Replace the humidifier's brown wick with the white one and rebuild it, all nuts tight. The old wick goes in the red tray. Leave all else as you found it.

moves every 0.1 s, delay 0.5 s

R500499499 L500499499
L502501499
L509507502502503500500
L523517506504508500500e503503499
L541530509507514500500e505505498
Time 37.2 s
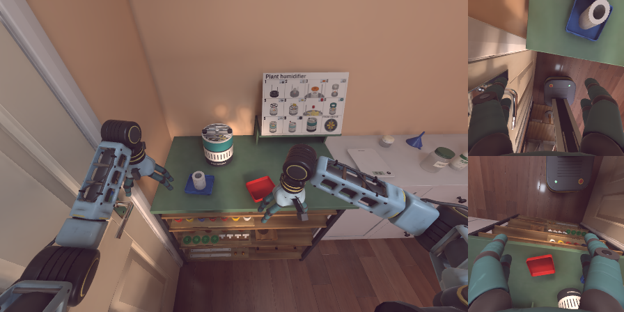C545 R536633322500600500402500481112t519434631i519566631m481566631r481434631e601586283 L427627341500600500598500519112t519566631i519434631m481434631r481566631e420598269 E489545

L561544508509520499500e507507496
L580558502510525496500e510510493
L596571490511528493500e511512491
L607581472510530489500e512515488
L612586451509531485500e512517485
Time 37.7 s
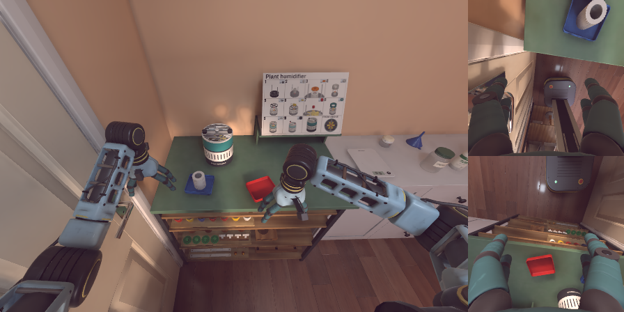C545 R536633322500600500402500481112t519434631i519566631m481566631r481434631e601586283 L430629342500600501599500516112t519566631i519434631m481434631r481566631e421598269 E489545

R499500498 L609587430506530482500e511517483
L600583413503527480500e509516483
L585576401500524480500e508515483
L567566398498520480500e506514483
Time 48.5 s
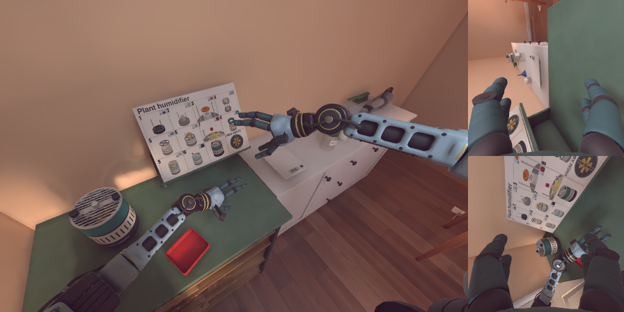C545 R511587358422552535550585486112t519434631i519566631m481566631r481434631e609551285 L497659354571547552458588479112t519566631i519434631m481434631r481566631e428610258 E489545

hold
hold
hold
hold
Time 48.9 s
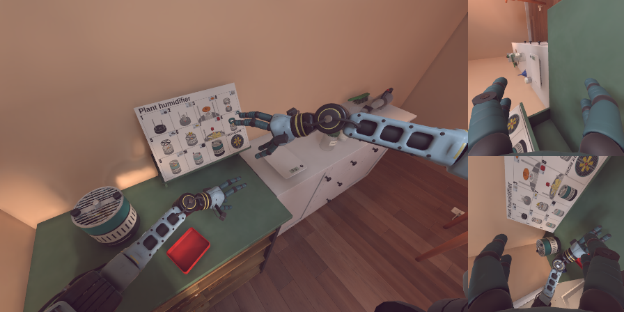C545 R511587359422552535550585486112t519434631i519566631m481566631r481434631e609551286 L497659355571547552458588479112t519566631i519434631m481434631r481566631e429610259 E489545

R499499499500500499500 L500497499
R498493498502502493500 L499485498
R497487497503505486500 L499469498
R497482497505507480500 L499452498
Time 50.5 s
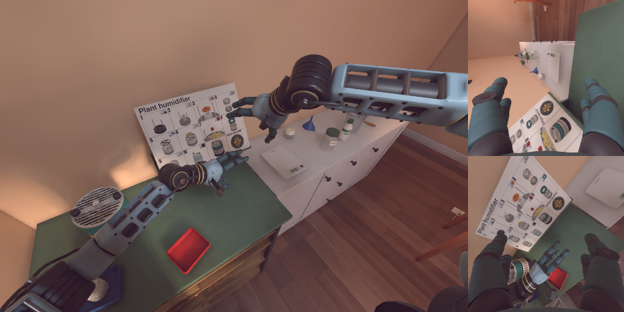C545 R511574359468576557585549482112t519434631i519566631m481566631r481434631e598534293 L497622355571547553457588478112t519566631i519434631m481434631r481566631e417604262 E489545

hold
hold
R499501498 L499501499
R499505498e498505501 L500505499e501505501
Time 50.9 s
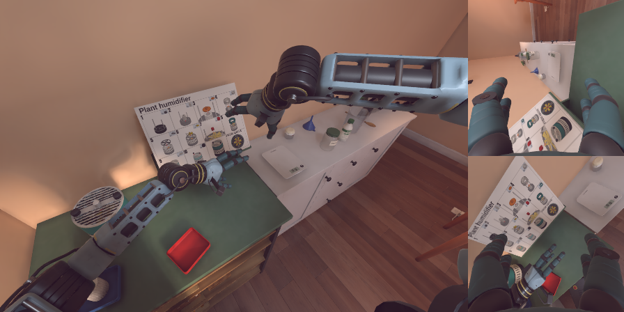C545 R511572359477577560589542481112t519434631i519566631m481566631r481434631e594529295 L497621355571547552458588479112t519566631i519434631m481434631r481566631e417604262 E489545

R499512499e498512501 L500512499e501512501
R499519499e498520501 L500519498e501520501
R500526499e499526501 L499526499e501524500
R500531498e499528502 L499530499e501526500
R500529498e499528501 L500529499e501526500
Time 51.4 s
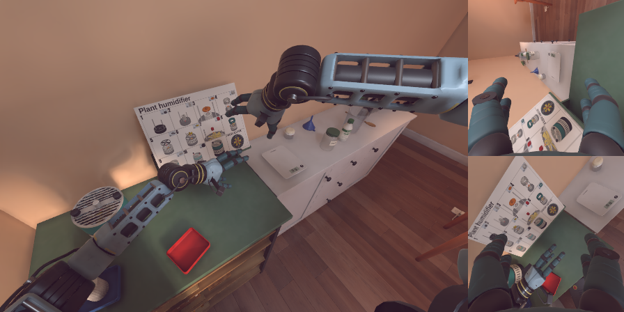C545 R511572358477577560589542481112t519434631i519566631m481566631r481434631e594529295 L497621355571547552458588479112t519566631i519434631m481434631r481566631e417604262 E489545

R499526498e499527501 L500526498e501526501
R499524499e499526501 L500525498e501526501
R499525499e499526501 L499525498e501526501
R500526499e499526501 L499525499e501525501
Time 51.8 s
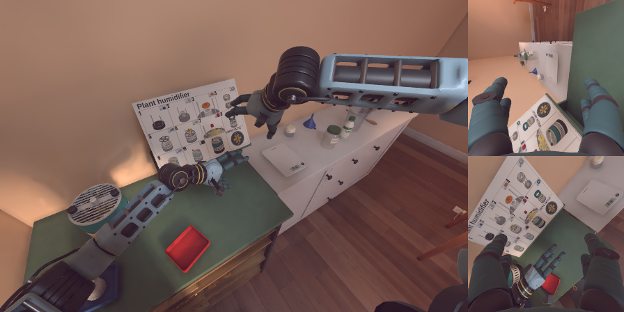C545 R511573359477577560589542481112t519434631i519566631m481566631r481434631e594529295 L497622355571547552458588479112t519566631i519434631m481434631r481566631e417604262 E489545

R500526499e499526501 L500525499e501525501
R500525498e499526501 L500525499e501525501
R500524498e499526501 L500524499e501525501
R499524498e499525501 L500524498e501525501
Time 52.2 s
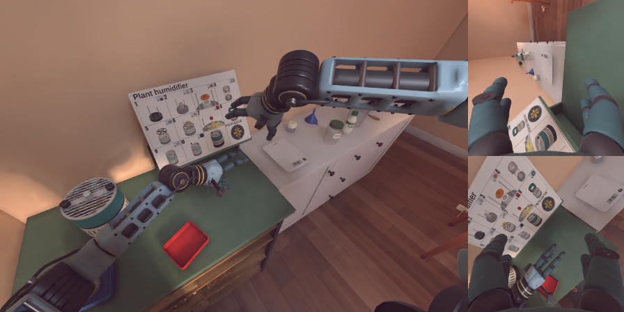C545 R511574358477577560589542480112t519434631i519566631m481566631r481434631e594529295 L497623355571547552458588479112t519566631i519434631m481434631r481566631e417604262 E489545

R499524499e499525501 L500524498e500525501
R499524499e498526501 L500525498e500525501
R500524499e499526501 L499524499e500525501
R500521499e499524500 L499520499e500524502
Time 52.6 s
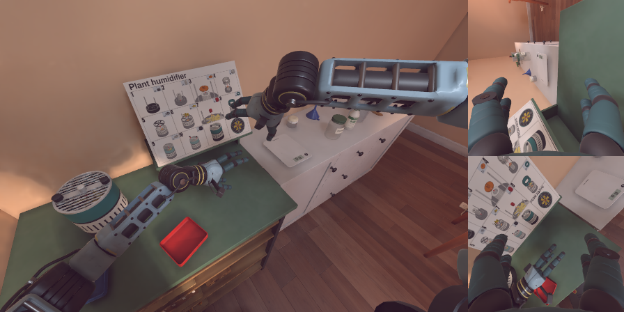C545 R511574359477577560589542481112t519434631i519566631m481566631r481434631e594529295 L497623355571547552458588479112t519566631i519434631m481434631r481566631e417604262 E489545

R500515498e499519500 L499514499e500520502
Re499511500 L500507499
hold
hold
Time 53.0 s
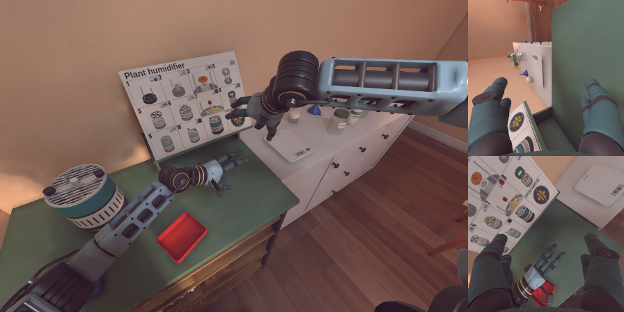C545 R511574359477577560589542481112t519434631i519566631m481566631r481434631e594529295 L497623355571547552458588479112t519566631i519434631m481434631r481566631e417604262 E489545

hold
hold
E503500
E520500
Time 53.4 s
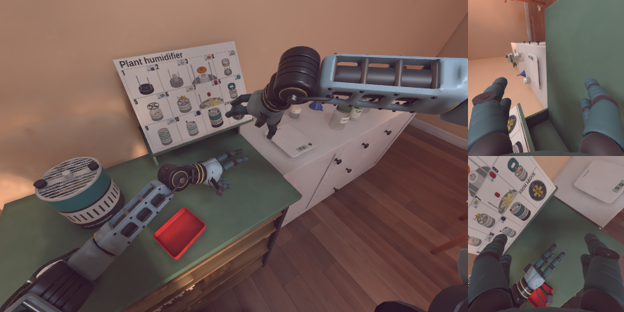C545 R511572358477577560589542481112t519434631i519566631m481566631r481434631e594528295 L497621355571547552458588479112t519566631i519434631m481434631r481566631e417604262 E489545

E551499
E585498
E613498
E624498
E617498
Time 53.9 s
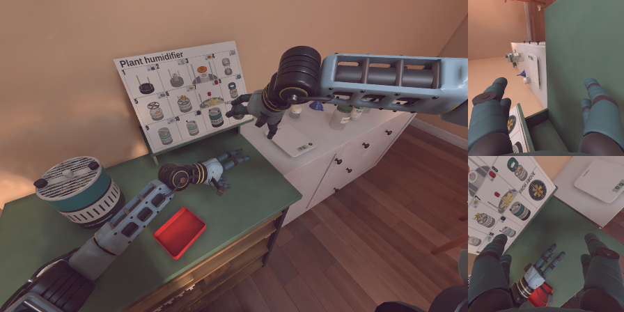C545 R512572358477577560589542480112t519434631i519566631m481566631r481434631e594529294 L498621355571547552458588479112t519566631i519434631m481434631r481566631e417604263 E490545

E593499
E557499
hold
hold
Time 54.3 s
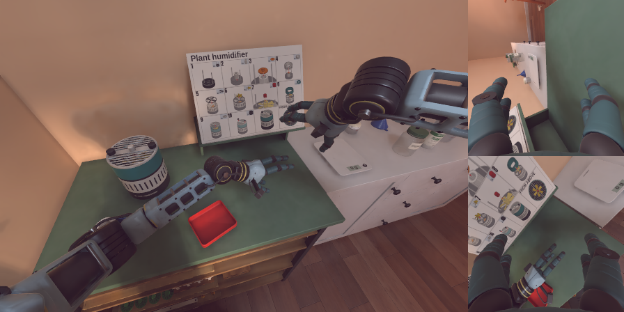C544 R555572346499577564577542451112t519434631i519566631m481566631r481434631e611529258 L541621348585547525453588495112t519566631i519434631m481434631r481566631e434604288 E509544

hold
R499499500
hold
hold
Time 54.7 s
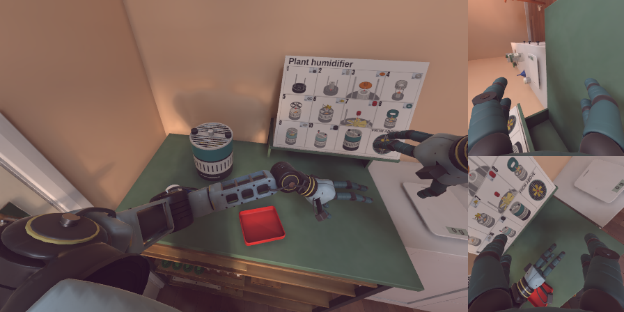C544 R594573317522577560553542426112t519434631i519566631m481566631r481434631e614529214 L582622324588547492454588512112t519566631i519434631m481434631r481566631e460604308 E531544

R499485499 L499485500t500493500i500507500m500507500r500493500
R499470499 L499469500t500488500i500512500m500512500r500488500
R499459499500500499500 L499451499t500488500i500512500m500512500r500488500
R498459499 L498442499t500489500i500511500m500511500r500489500
R498471499 L498436500501501500500t500489500i500511500m500511500r500489500
L495435502503502500500t500489500i500511500m500511500r500489500
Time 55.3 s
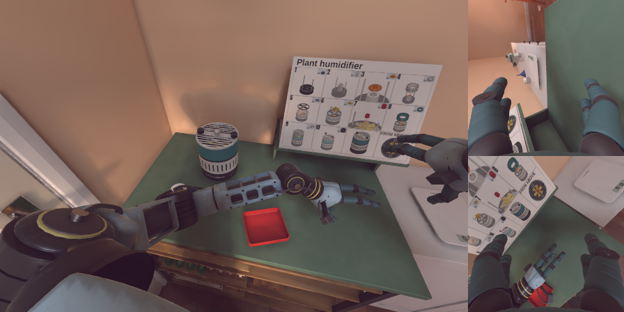C544 R596572315523577560552542425112t519434631i519566631m481566631r481434631e614529212 L584622322588547490455588513112t519566631i519434631m481434631r481566631e462604308 E532544

L487438506512507501500t500489500i500511500m500511500r500489500
L477443512522513503500t500489500i500511500m500511500r500489500
L464457520535521505500t500489500i500511500m500511500r500489500
L453472525545528506500t500488500i500511500m500511500r500489500
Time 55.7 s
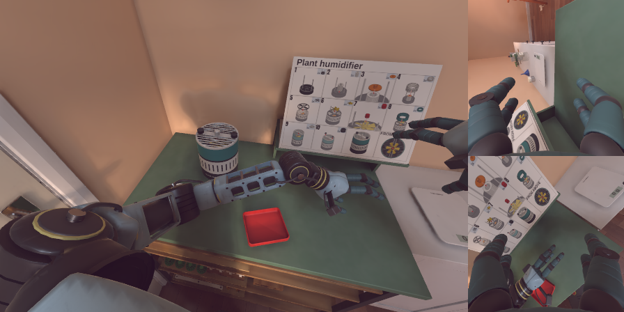C544 R596561315524577559552542425112t519434631i519566631m481566631r481434631e612526212 L584608322588547490454588513089t519552631i519447631m481447631r481553631e463601311 E532544

L446486529550534507500t500490500i500512500m500512500r500488500
L443494532552538508500t500494500i500507500m500507500r500493500
L443498532551541509500t500497500i500506500m500506500r500494500
L443499532549543509500t500496499i500505499m500505499r500495499
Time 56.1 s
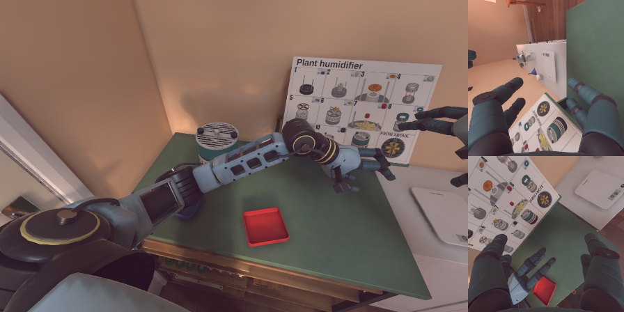C544 R596558315524577559552542425112t519434631i519566631m481566631r481434631e611525212 L580587324586549490454585527062t519538631i519460632m481460632r481540631e464592318 E532544

L444499532547545509500t500491498i500513497m500513497r500487497
L443499532545547510500t500500499i500502500m500502500r500498500
L443499532543549510500t500503500
L443499532541551510500
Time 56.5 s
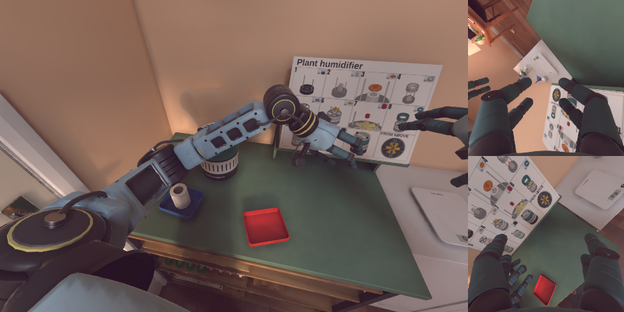C544 R596558315524577559552542425112t519434631i519566631m481566631r481434631e612525212 L563580333578561491469551581037t519526631i519472632m481472632r481528632e454582326 E532544

L443500532539552510500t500502501
L444500531537554511500
L444500531534555511500
L444500531532556511500
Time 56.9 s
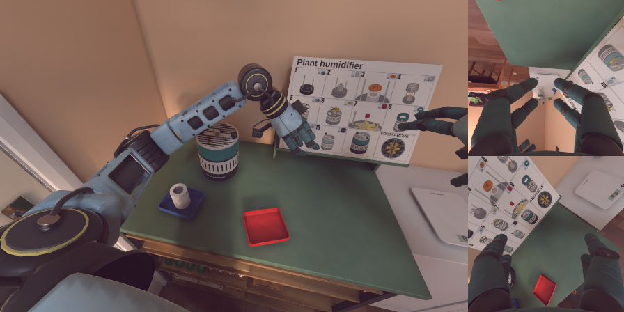C544 R596558315524577559552542425112t519434631i519566631m481566631r481434631e612525212 L544579344567574492516495599023t519520630i519480630m481480630r481520630e442574328 E532544

L443500532529557511500
L443500532527559512500
L443500532525560512500
L444500531522561513500e492483499
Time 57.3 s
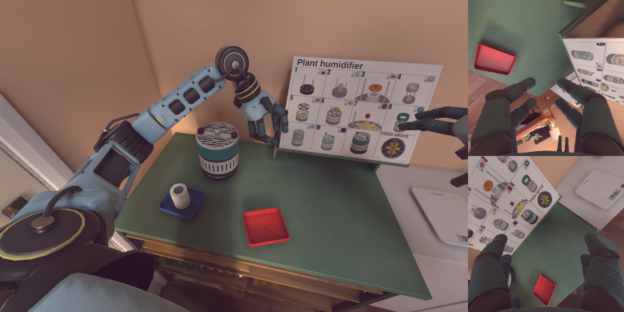C544 R596558315524577559552542425112t519434631i519566631m481566631r481434631e612525212 L524579355553585494570460559031t519524631i519477631m481477631r481523631e434568328 E532544

L444500531519562513500e495482500
L444500531517562513500e494479500
L444501531514563513500e496481500
L444504531511563513500
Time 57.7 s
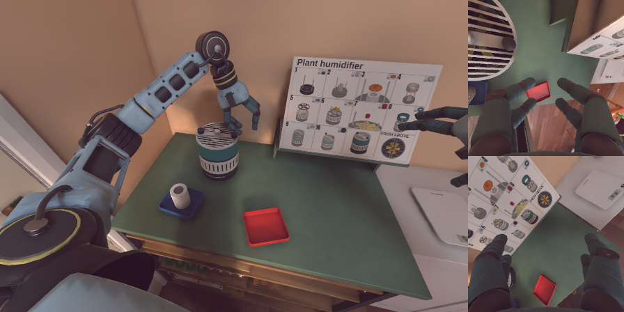C544 R596558315524577559552541425112t519434631i519566631m481566631r481434631e612525212 L504579367538593495592462487032t519524631i519477631m481476631r481524631e430563328 E532544

L446511530508561513500
L451520526506555512500
L466530518504538509500
L482534509
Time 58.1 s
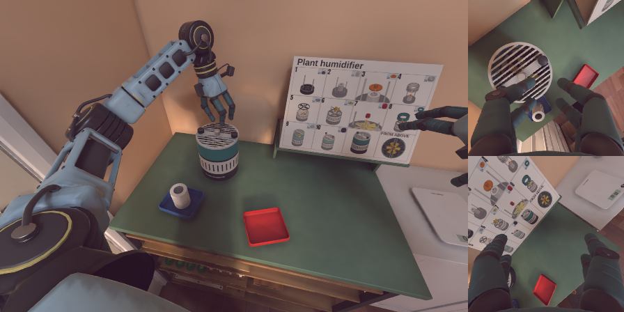C544 R596557315524577559552541425112t519434631i519566631m481566631r481434631e612525212 L485579378521598497560485421032t519524631i519477631m481476631r481524631e427557327 E532544

L494527502
hold
hold
hold
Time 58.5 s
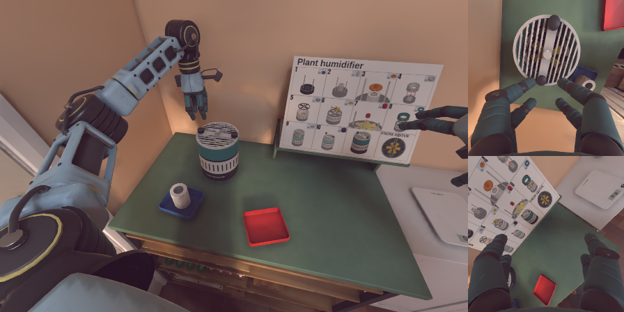C544 R596557315524577559552541425112t519434631i519566631m481566631r481434631e612525212 L466582388505600498493499400032t519524631i519477631m481476631r481524631e426553327 E532544

hold
hold
hold
hold
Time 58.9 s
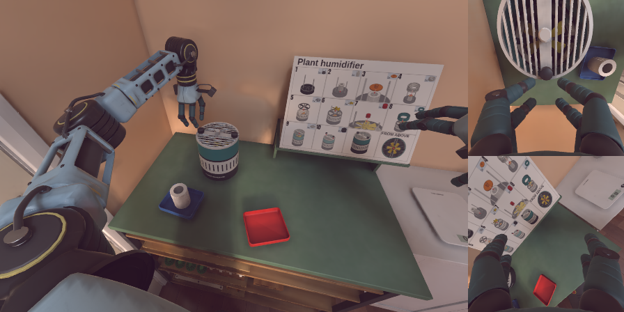C544 R596557315524577559552541425112t519434631i519566631m481566631r481434631e612525212 L462592391500600500476500403032t519524631i519477631m481476631r481524631e424556326 E532544

hold
R502500498 L501499497
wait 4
L500509498
L501517498
L500522498
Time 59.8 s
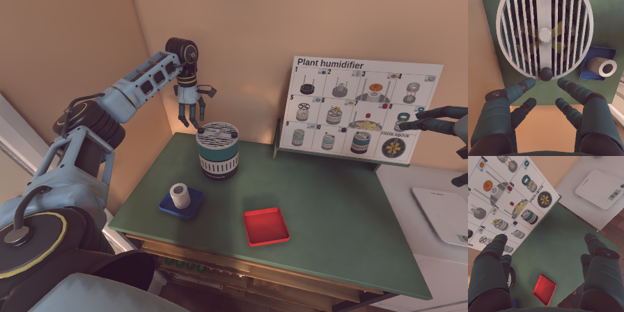C544 R596557315524577559552541425112t519434631i519566631m481566631r481434631e612525212 L462592390500600500476500403032t519524631i519477631m481476631r481524631e424556326 E532544

L500518498
L500511498
hold
hold
hold
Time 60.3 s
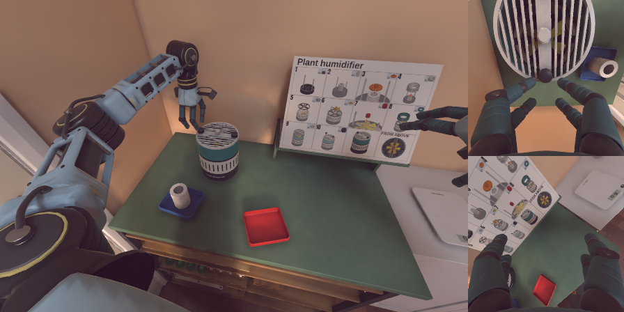C544 R596557315524577559552541425112t519434631i519566631m481566631r481434631e612525212 L462594390500600500476500403032t519524631i519477631m481476631r481524631e424557326 E532544

Lt500495500i500506500m500506500r500494500
hold
Lt500495500i500506500m500506500r500494500
Lt500499499i500502499m500502499r500498499
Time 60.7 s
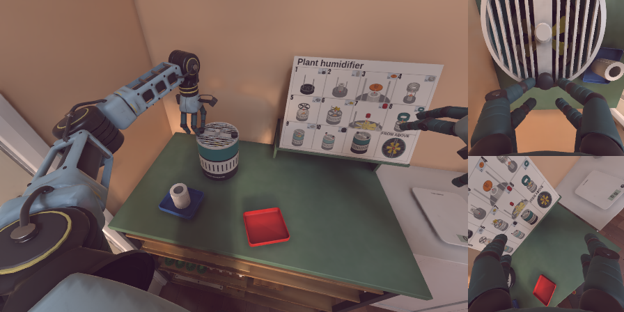C544 R596557315524577559552541425112t519434631i519566631m481566631r481434631e612525212 L462599390500600500476500403032t519524631i519477631m481476631r481524631e423558325 E532544

Lt500497499i500507498m500505498r500495498
Lt500493498i500513495m500511496r500489496
L500499497500497501500t500493498
L500499494500477501500t500493498i500514495m500508497r500492497
L500499491500454500500i500514495m500505498
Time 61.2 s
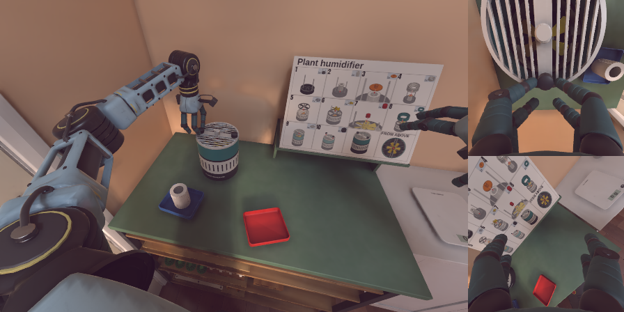C544 R596557315524577559552541425112t519434631i519566631m481566631r481434631e612525212 L462599390500600500477500403023t519520631i519480632m481482631r481518631e423558325 E532544

L501499488500437500500t500492497i500516494m500504498r500496498
L503499487500432500500t500491497i500518494m500505498r500495498
L505499488500430500500i500519493m500505498r500494498
L508499489500430500500t500491497
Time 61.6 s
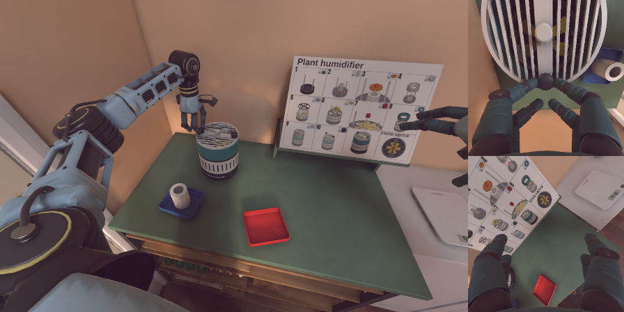C544 R596557315524577559552541425112t519434631i519566631m481566631r481434631e612525212 L462600390500600500477500403020t519518630i519481631m481490628r481510628e423558325 E532544

L509499491500430500500i500518493
L511499493500430500500
L511499496500430500500
L512499498500430500500
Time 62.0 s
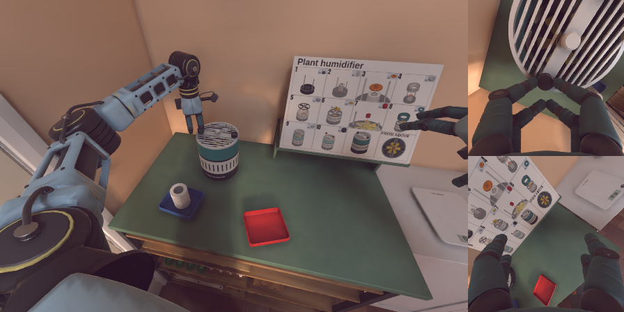C544 R596557315524577559552541425112t519434631i519566631m481566631r481434631e612525212 L462600387500600500539500408020t518517630i519481631m481494627r481507627e421559324 E532544

L511499501500430500500
L511499502500429500500
L509499505500429500500
L508499506500430500500
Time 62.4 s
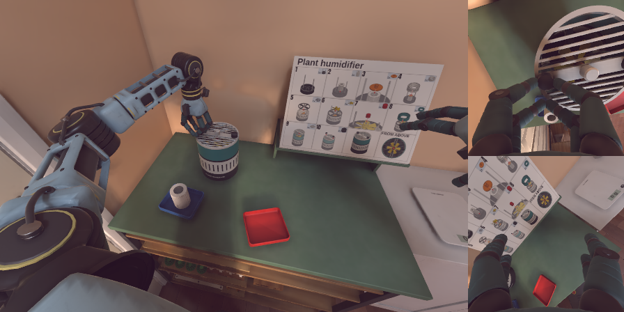C544 R596557315524577559552541425112t519434631i519566631m481566631r481434631e612525212 L465600385500600500595500468019t518517630i519481631m481493627r481506627e421560324 E532544

L506499508500430500500
L504499509501430500500
L501499509501429500500
L499499509501430500500
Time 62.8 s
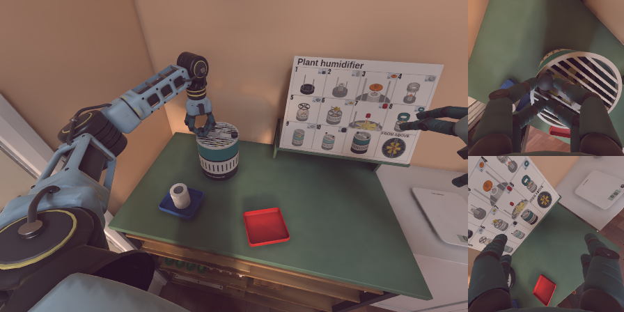C544 R596557315524577559552541425112t519434631i519566631m481566631r481434631e612525212 L469600385500600499587500550019t518517630i519482631m481493627r481506627e424561326 E532544

L496499509500430500500
L495499508500430500500
L493499506500429500500
R500499498 L491499505500429500500
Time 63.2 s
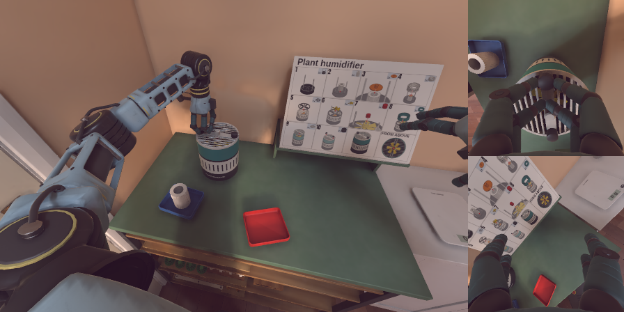C544 R596557315524577559552541425112t519434631i519566631m481566631r481434631e612525212 L471599388500600499520501598019t518518630i519482631m481493627r481506627e428562327 E532544

L490499502500430500500
L489499500500430501500
L489499498500430501500
L489499496500434500500
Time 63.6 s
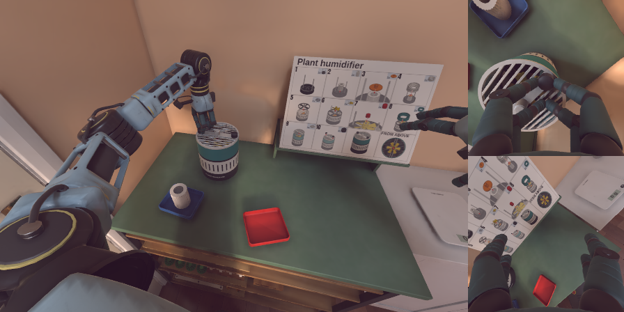C544 R596557315524577559552541425112t519434631i519566631m481566631r481434631e612525212 L470599392501600500440501580019t518518630i519482631m481493627r481506627e431562328 E532544

L492500496500453500500
hold
L499500498500492500500
hold
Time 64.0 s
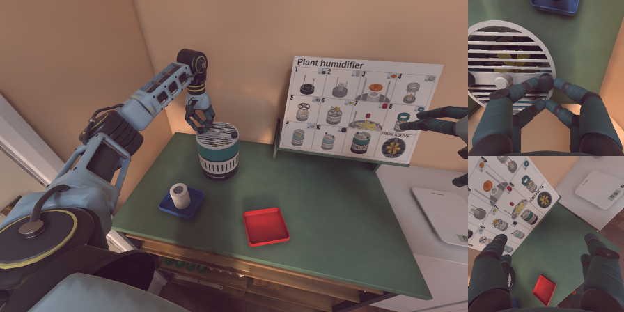C544 R596557315524577559552541425112t519434631i519566631m481566631r481434631e612525212 L467599394500600500400500508019t518518630i519482631m481493627r481506627e431563328 E532544

hold
L500499498500501500500t500492497i500513495m500504498r500497498
L500499498500502500500t500497499i500504498m500501499r500499499
Lt500501500i500499500m500499500r500501500
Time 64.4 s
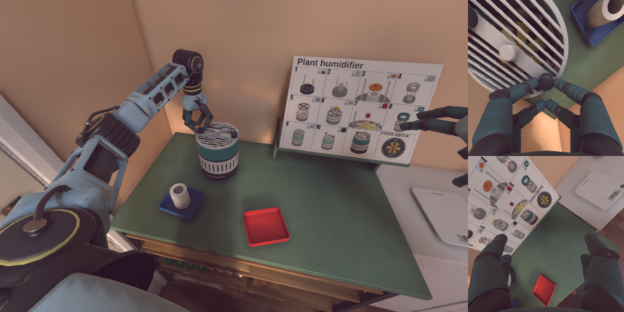C544 R596557315524577559552541425112t519434631i519566631m481566631r481434631e612525212 L464599393500600500414500449019t518518630i519482631m481493627r481506627e429564327 E532544

L500499499500506500500t500504500i500497500m500497500r500503500
L503500500501523500500t500505500i500496500m500495500r500505500
L507500501501544500500t500506500i500495500m500488502r500512502
L510499500501560500500t500503501m500488503r500513503
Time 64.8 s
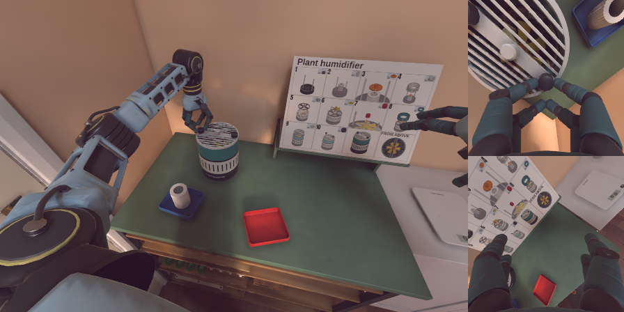C544 R596557315524577559552541425112t519434631i519566631m481566631r481434631e612525212 L464599393500600500414500448020t518517630i519482631m481493627r481506627e429564327 E532544

L511499499500567500500i500499500m500489503r500511503
L511499497500569500500r500507502
L510499495500569500500m500496501
L509499493501569500500
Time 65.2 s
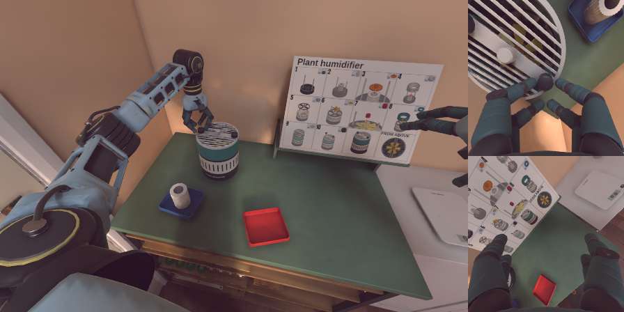C544 R596557315524577559552541425112t519434631i519566631m481566631r481434631e612525212 L465600393500600500407500462028t518522630i519478631m481490627r481510627e429564327 E532544

L508499491501569500500
L506499489500570500500r500501500
L504499488500570500500
L502499487500570500500
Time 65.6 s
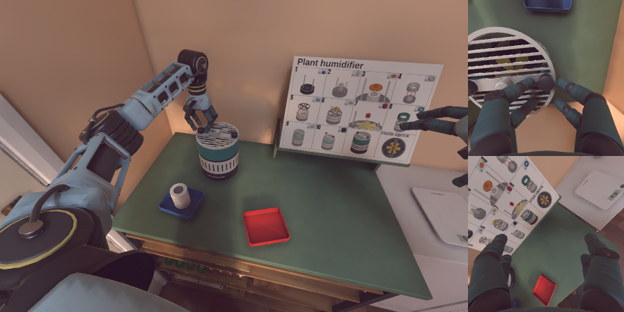C544 R596557315524577559552541425112t519434631i519566631m481566631r481434631e612525212 L468600393500600500408500539032t518524631i519475631m481478631r481522631e431562328 E532544

L500499487500569500500
L497499488500569500500
L495499489500569500500
L493500490500569500500
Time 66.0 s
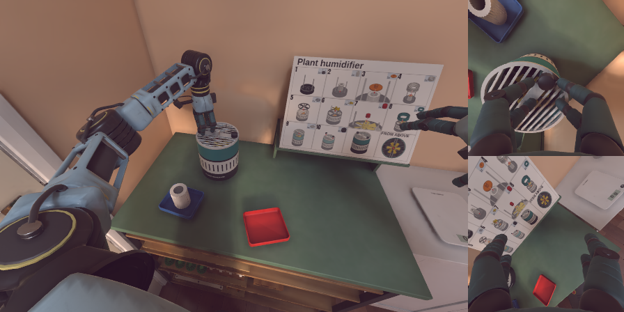C544 R596557315524577559552541425112t519434631i519566631m481566631r481434631e612525212 L471600391500600500468500595032t518524631i519475631m481477631r481523631e430562328 E532544

L491499491500570500500
L490499493499570500500
L490499495500570500500
L489499498500569500500
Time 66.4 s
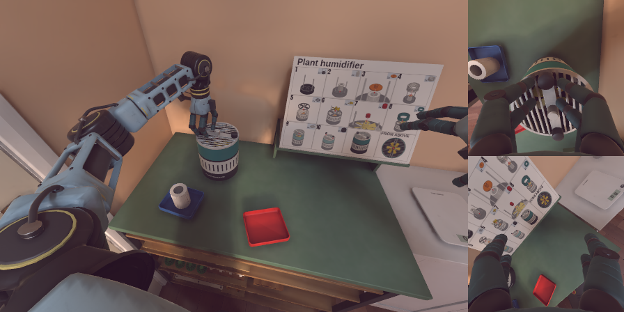C544 R596557315524577559552541425112t519434631i519566631m481566631r481434631e612525212 L471600387500600500549500587032t518524631i519476631m481477631r481524631e427562327 E532544

L489499500500569500500
L489499503500569500500
L491499505500569500500
L493499507500570500500
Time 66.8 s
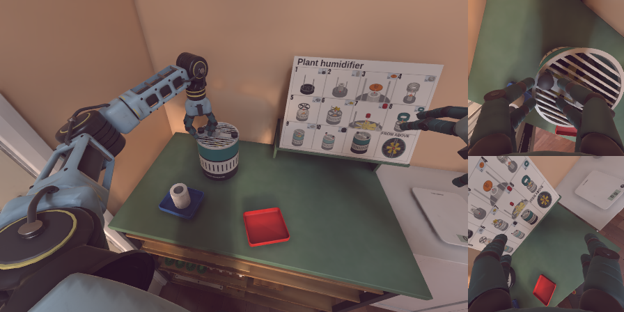C544 R596557315524577559552541425112t519434631i519566631m481566631r481434631e612525212 L468600385500600500598500522032t518524631i519476631m481477631r481524631e423561325 E532544

L494499508500570500500
L496499509500570500500
L498499508500565500500
L499499506501546500500
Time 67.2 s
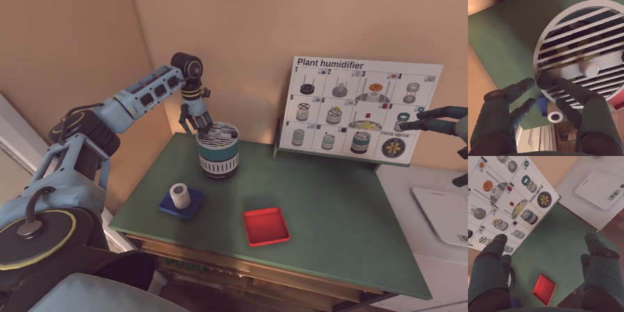C544 R596557315524577559552541425112t519434631i519566631m481566631r481434631e612525212 L464600385500600500582500442032t518524631i519476631m481477631r481524631e420560324 E532544

L500499502501524500500
hold
hold
hold
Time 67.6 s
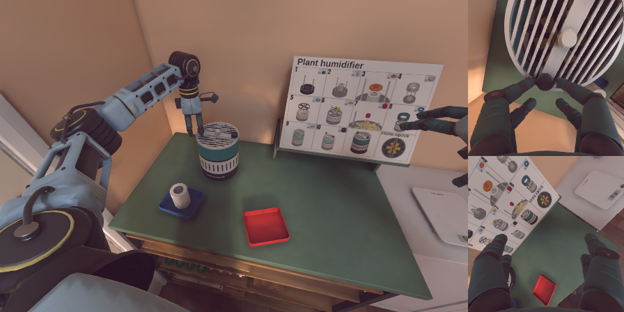C544 R596557315524577559552541425112t519434631i519566631m481566631r481434631e612525212 L462600389500600500512500401032t518524631i519476631m481477631r481524631e422559325 E532544

Lt500494500i500505500m500504500r500496500
hold
Lt500494500i500505500m500504500r500496500
Lt500496500i500505500m500504500r500496500
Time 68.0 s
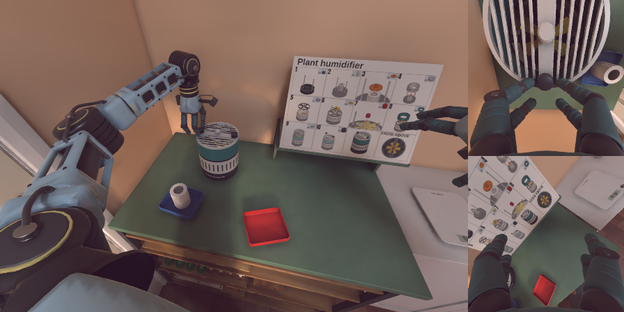C544 R596557315524577559552541425112t519434631i519566631m481566631r481434631e612525212 L462600390500600500481500402032t518524631i519476631m481477631r481524631e423559325 E532544

Li500501500m500504501r500496501
Lt500497498i500505498m500503499r500497499
Lt500493497i500512496m500508497r500492497
Lt500489496i500518493m500513494r500487494
L500499498500496500500
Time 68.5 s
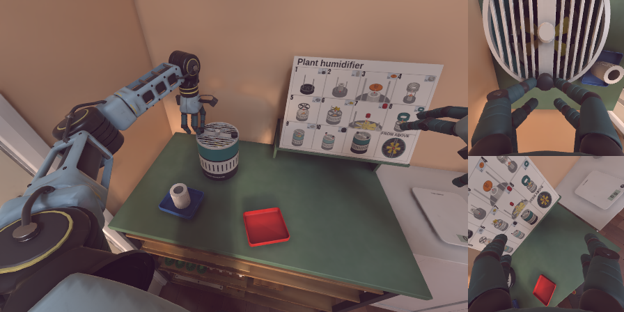C544 R596557315524577559552541425112t519434631i519566631m481566631r481434631e612525212 L462600390500600500481500402023t518518631i519479631m481480631r481520631e423559325 E532544

L500499494500477500500t500489497i500518494m500508497r500492497
L501499491500454500500t500489496
L502499489500438500500
L504499488500431500500
